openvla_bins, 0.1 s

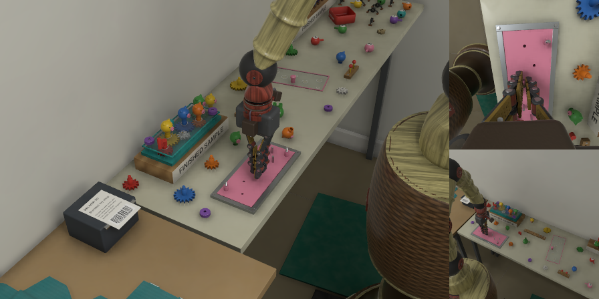R 80 44 1369, 3 78 62, -86 -30 42, 5. Base. Camera 931, -2 -78 -62

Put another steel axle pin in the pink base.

128 130 129 128 128 128 0 128 128 128
